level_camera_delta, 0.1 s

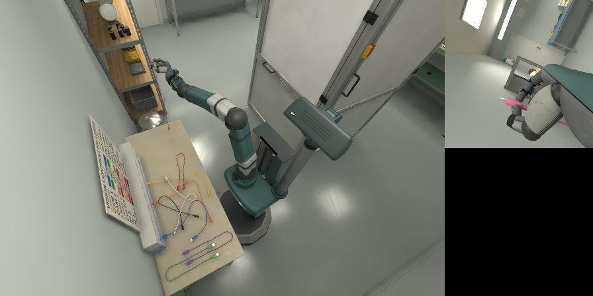R -366 650 945, -94 -33 12, 8 12 99, 2, tips 18 34 106, 19 56 109, 7 45 63. Base. Camera 1283, 1 84 54, 100 -1 0

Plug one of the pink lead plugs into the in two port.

R501521504500500500498t501505497i501494496m500500500 B500500500
